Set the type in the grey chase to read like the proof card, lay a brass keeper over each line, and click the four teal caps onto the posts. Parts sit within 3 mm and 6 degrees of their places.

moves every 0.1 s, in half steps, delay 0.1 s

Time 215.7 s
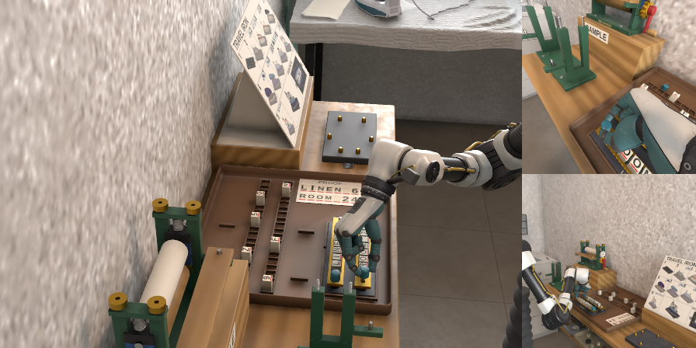C532 R548734537518588456407500462007t515531624i515561625m507545563r490543556l478541551e627718607

R499498498500500500500
Rt502510497
hold
R501498497
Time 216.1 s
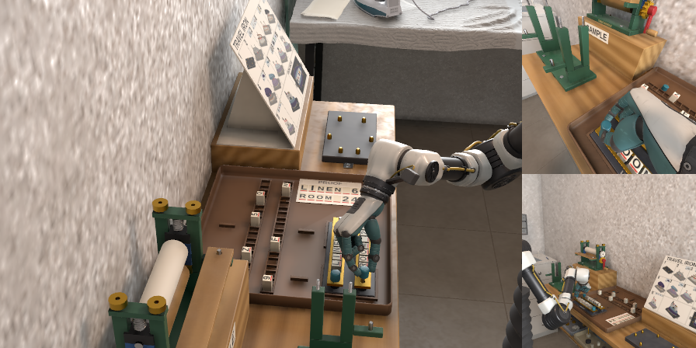C532 R547734537518588456407500462007t515532624i515561625m507545563r490543556l478541551e627718607

R498500496
R498504496
R498506496
R501508497
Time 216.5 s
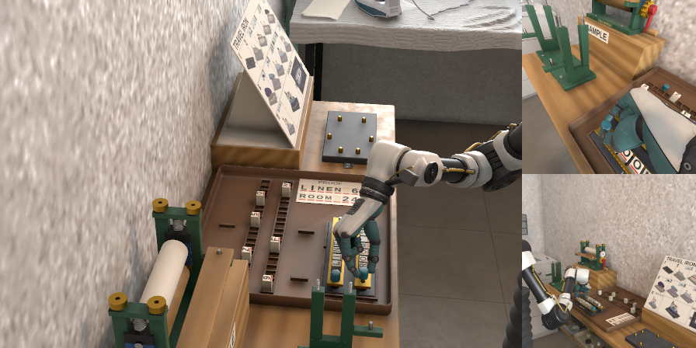C532 R547735537518588456407500462007t516532624i515561625m507545563r490543556l478541551e627719606

R502510499
R502510499
R501510497
R501506497
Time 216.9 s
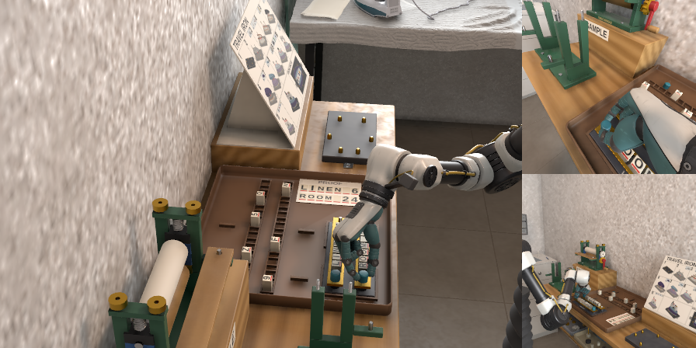C532 R547738537518588456407500462007t516532624i515561625m507545563r490543556l478541551e628720605

R501502497
hold
hold
Rt500505499i501495499
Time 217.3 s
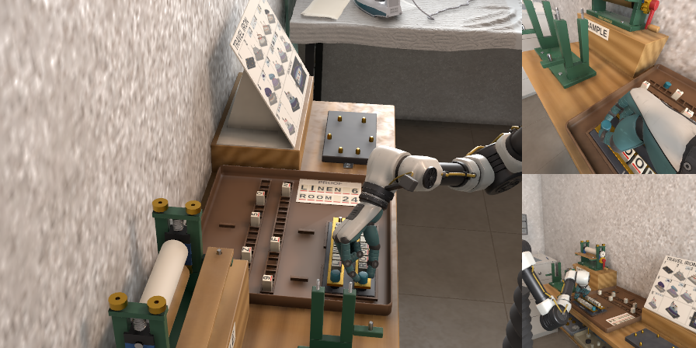C532 R547738537518588456407500462007t516532624i515561625m507545563r490543556l478541551e628720605

R501496497t500500501i500500501
R503488496505494506500t500498500i500502500
R502478495513490511500t500496500i500504500
R501474493515486515500i500503499
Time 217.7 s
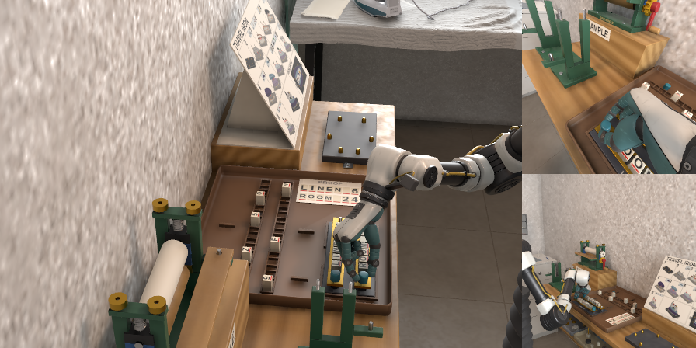C532 R547737537516590460409498459010t516529624i515564625m507545562r490543556l478541551e628720604

R501476493517486516500m500500502r500499501l500499501
R501482493517486516500t500498500i500502500m500499506r500499502l500499504
R500484491517486516500m500498507r500498506l500499503
R496488488517486516500m500498505r500499504l501499505
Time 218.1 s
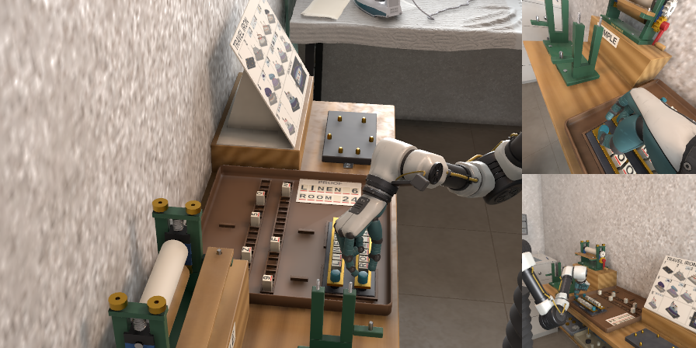C532 R547733537509596472414494450014t515526624i515567625m507544568r490542559l478540554e627723597

R493492486517484516500i500501500m500499504r500499506l501499504
R489494483518484518500r500499505l501499504
R489496483518484518500m500500502r500499503
R492498484519484519500m500500502r500500502
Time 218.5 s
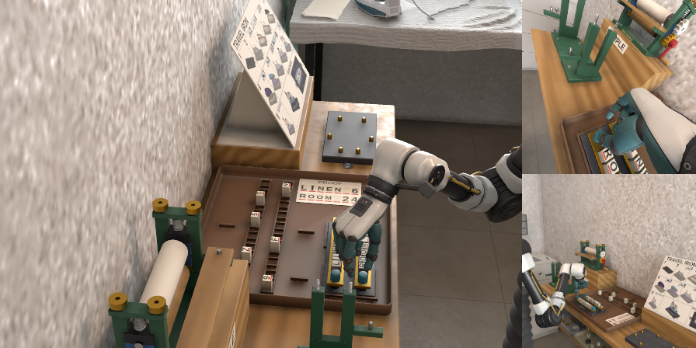C532 R545732535501598483419491442014t515526624i516568625m507542572r490540565l479539559e626726588

R493502486519484519500m500501502
R495508491514488513500
R498512496
R502516499
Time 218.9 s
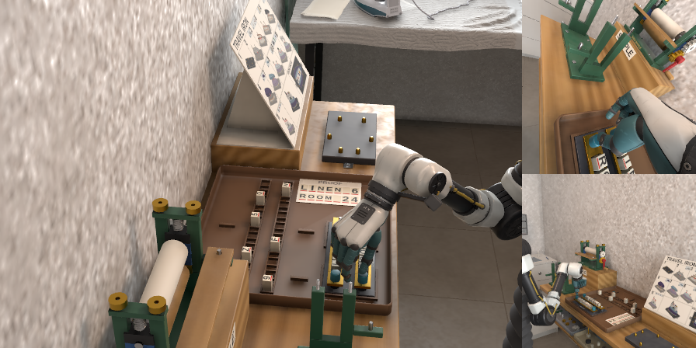C532 R543734533492599493426489433015t516526624i516568625m507543574r490540566l479539559e627729577

R502520499t499499500
R502526499
R499530498t498497501
R499530498t498496502
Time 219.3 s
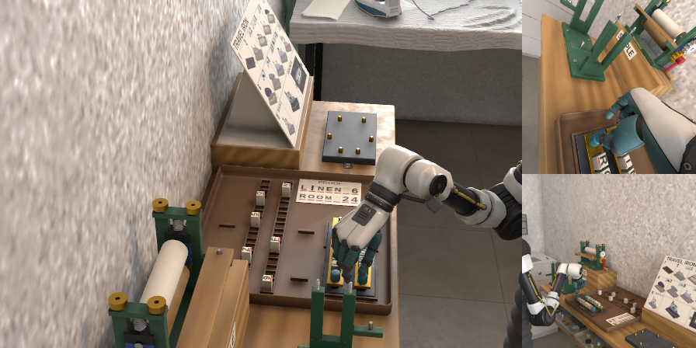C532 R543734533491599493427489433012t516529623i516568625m507543574r490540566l479539559e627729577

Rt498494502
hold
Rt497493502
Rt497493502
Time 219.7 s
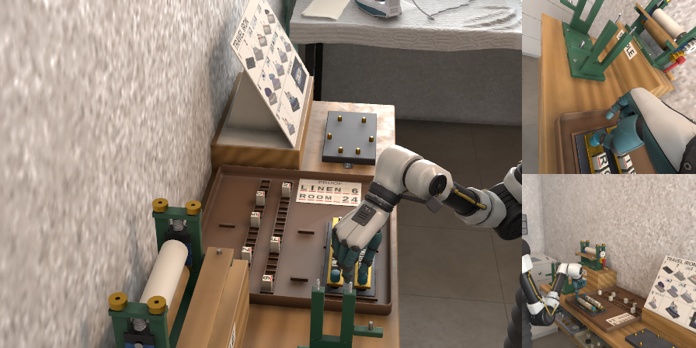C532 R543734533491599493427489433013t516528623i516568625m507543574r490540566l479539559e627729577

R499534498t497492502
R499540498t496492503
R501544497t496492503
Rt496492502
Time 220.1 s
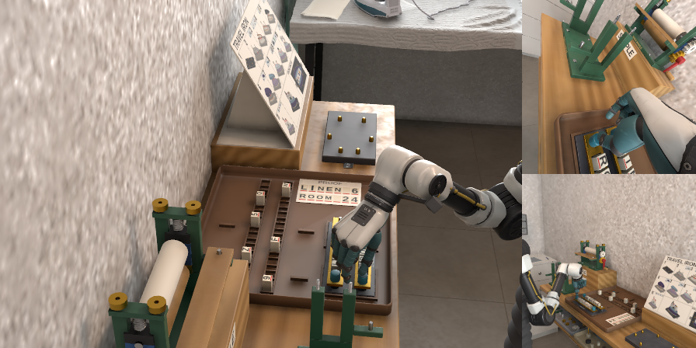C532 R543734533491599493427489433014t516527624i516568625m507543574r490540566l479539559e627729576

Rt496491502
hold
Rt497491502
R500544500
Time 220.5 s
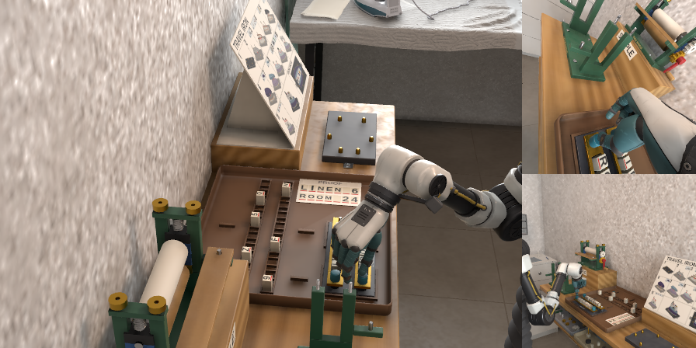C532 R543734533492599493426489433014t515526624i516568625m507543574r490540566l479539559e627729576

R501534502t497491502
R501520502
R500508500t496490502
R500498500
R493492504t496491501
